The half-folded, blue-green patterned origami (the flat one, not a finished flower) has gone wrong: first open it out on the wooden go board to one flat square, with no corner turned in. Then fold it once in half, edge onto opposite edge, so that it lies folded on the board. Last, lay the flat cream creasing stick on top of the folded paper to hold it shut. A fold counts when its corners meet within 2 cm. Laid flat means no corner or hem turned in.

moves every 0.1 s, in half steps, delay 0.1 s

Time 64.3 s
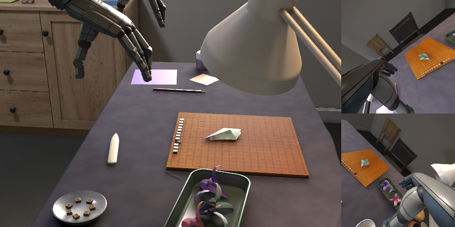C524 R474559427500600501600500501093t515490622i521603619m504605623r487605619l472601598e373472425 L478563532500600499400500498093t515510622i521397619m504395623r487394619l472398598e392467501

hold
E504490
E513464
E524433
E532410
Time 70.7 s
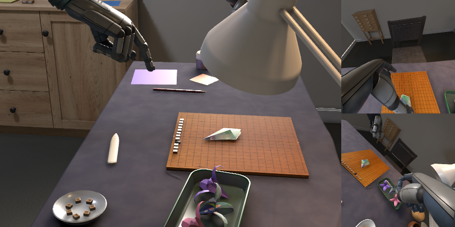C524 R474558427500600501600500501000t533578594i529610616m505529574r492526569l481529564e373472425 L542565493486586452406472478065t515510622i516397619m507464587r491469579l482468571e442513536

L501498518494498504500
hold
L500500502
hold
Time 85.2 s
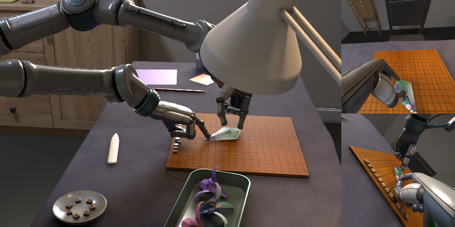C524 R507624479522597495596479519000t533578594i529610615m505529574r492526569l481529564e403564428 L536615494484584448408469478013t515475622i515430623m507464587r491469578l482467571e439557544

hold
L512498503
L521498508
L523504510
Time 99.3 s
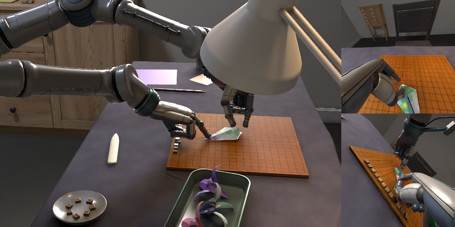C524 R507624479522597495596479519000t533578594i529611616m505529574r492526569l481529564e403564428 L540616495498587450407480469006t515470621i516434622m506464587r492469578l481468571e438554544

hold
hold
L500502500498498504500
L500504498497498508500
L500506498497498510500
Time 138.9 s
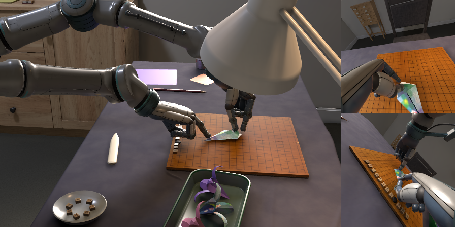C524 R507624479522597495596479519000t533578594i529611616m505529574r492526569l481529564e403564428 L539618495489590458406477474000t517456623i516435623m506462588r492469578l482468570e440556539

Lt498497500i500501500
Li500498500r500500501
Li500503499
hold
L500498500i500501500
L500496498i499496501
hold
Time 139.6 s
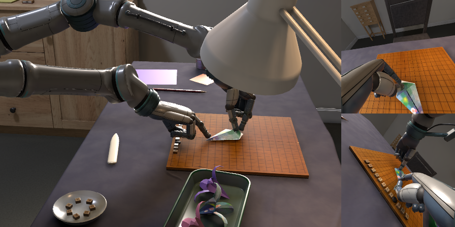C524 R507624479522597495596479519000t533578594i529611616m505529574r492526569l481529564e403564428 L539618495489590458406477474000t517456623i516440622m506462588r492469579l482468571e440556539

Li500503500
Lt498499498
Lt498499499i501505499
Li501505499
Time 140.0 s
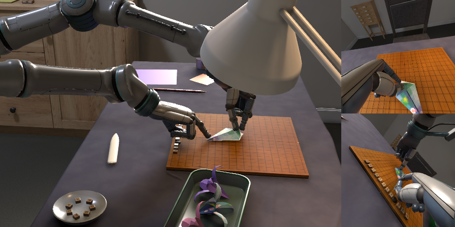C524 R507624479522597495596479519000t533578594i529611616m505529574r492526569l481529564e403564428 L539618494489590458406477474000t517456623i516440622m506462587r492469579l482468571e440556539

Lt498500499
hold
Li500504499
Lt499500500i501504499
Li501504499
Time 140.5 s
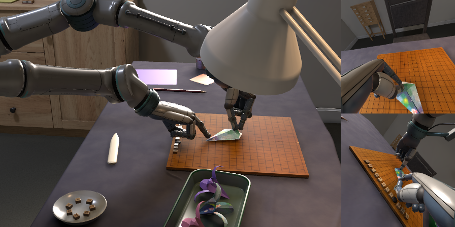C524 R507624479522597495596479519000t533578594i529611616m505529574r492526569l481529564e403564428 L539618494489590458406477474000t516458622i517445621m506463587r492469579l482468571e440556539

Li501504499
Li500504499
L500498500t499498499i500502500
L500492500t500490496i501507498m501501499r500500498l501500499
L500486500t500484493i502513495m501502496r500501496l502501496
L500484500t501480491i503517493
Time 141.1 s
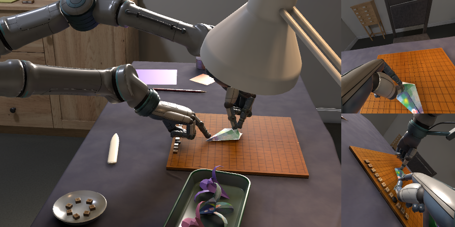C524 R507624479522597495596479519000t533578594i529611616m505529574r492526569l481529564e403564428 L539617494489590458406477474000t516459623i517448620m506463587r492469578l482468571e440556539

L500484500t501480491i503517493m500502496r500501496l502501496e498500506
L500488500t501479491m500502496r500501496l502501496
Lt499495498i500499500m500502496r500501496l501500497
Lt499497499i499497501m501502496l500499500
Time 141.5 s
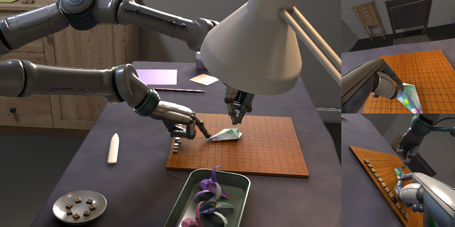C524 R507624479522597495596479519000t533578594i529611616m505529574r492526569l481529564e403564428 L539614494489590458406477474000t516459623i518450619m506464585r492470574l483469565e440555539

Lt500489496i501507498m501501497r500500501l499499503
Lt500486495i502512496m501502496r500501496l500500497
Lt499493497i501505498
Lt499495499i500501500m500502496r500500497l501500498
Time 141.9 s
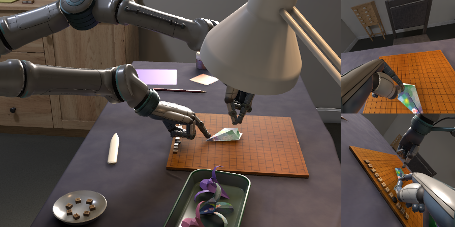C524 R507624479522597495596479519000t533578594i529611616m505529574r492526569l481529564e403564428 L539614495489590458406477474000t517459623i518449620m506464584r492470573l483469564e440555539

Lt498496499i499499500r500499502l500499504
Lt499495498i500501499m500501498r499499504l500499506
Lt499494498i500502499m500501499
Lt499493497i501504498m500501498r499500500l500500502
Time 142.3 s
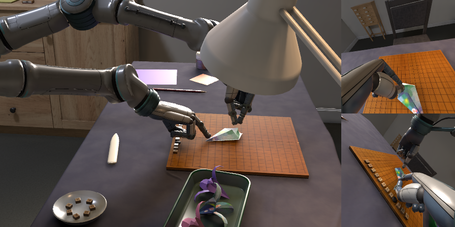C524 R507624479522597495596479519000t533578594i529611616m505529574r492526569l481529564e403564428 L539614495489590458406477474000t516459623i517447620m506465584r492470573l483469565e440555539

Lm501501497r500500498
R500492500 L502500500498498504500t499497498i500501500m501501498r500500499
R500484498 L502500500493496507500t499506499i499493502m500500501r500499502l500499502
R505488492 L502500500491494511500t499512500i498487503m500499502r500499503l500500504
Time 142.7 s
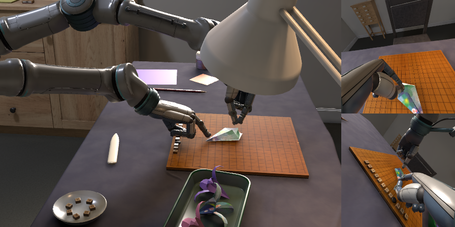C524 R507623479522597495596479519000t533578594i529611616m505529574r492526569l481529564e403564428 L539614495488589457407475473000t517459622i517447620m506465584r491470574l482469566e440556539

R511496489 L502498500491494511500t498512500i498488502m500499503r500499503l500500504
R509504491 L504500500493496511500l500499503
R504506496 L504498500491496511500r500500501
R500510500 L502498500491494511500t500501500
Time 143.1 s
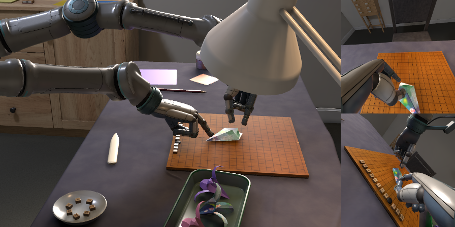C524 R508622477522597495596479519000t533578594i529611616m505529574r492526569l481529564e403564427 L540613494483586452410466472006t515470622i515434623m506464586r491469578l482469569e442560536

R498510500 L500500500493494511500
R500508500 L500506500495498508500
R500508500 L500514500
L500516500
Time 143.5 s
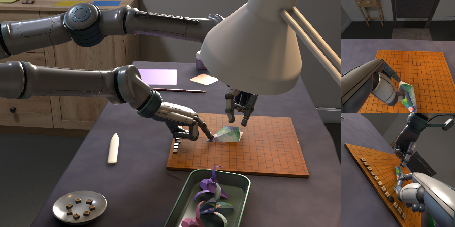C524 R508624477522597495596479519000t533578594i529611616m505529574r492526569l481529564e403565428 L540614494478581446414458471008t515471622i515434623m506464587r491469578l482468570e443564532

R500502500 L500516500
L498510500
Ri499499500 L496506498
R500502500 L494502498
